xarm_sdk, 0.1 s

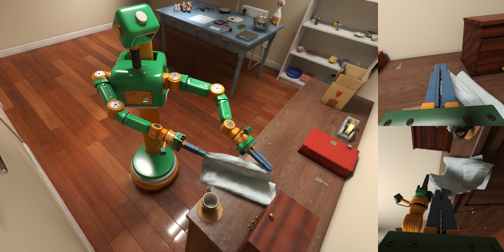R 441 308 890, 40 90 -18, -8 -16 -98, 2. L 520 561 910, 75 63 -21, 64 -77 0, 2. Camera 908 200 1554, -69 6 -72, 4 100 5
right.set_servo_cartesian([440.9, 308.4, 890.4, -100.4, 0.4, -24.2])
right.set_gripper_position(20)
left.set_servo_cartesian([519.9, 560.8, 910.4, 179.0, -78.0, 40.8])
left.set_gripper_position(19)

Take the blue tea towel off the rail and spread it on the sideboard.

right.set_servo_cartesian([441.2, 307.4, 868.4, -100.5, 0.4, -24.2])
right.set_gripper_position(0)
left.set_servo_cartesian([519.2, 561.5, 888.2, 179.2, -78.0, 40.8])
left.set_gripper_position(0)
